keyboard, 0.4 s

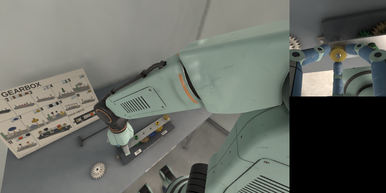R -90 485 202, 0 100 0, 100 0 -6, 32, tips 0 -23 146, 21 12 146, -21 12 146. Base. Camera 569, 0 69 72, 100 0 0

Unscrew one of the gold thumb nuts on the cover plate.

> e8 x9 thumb 0 3 0 index -3 -2 0 middle 4 -2 0
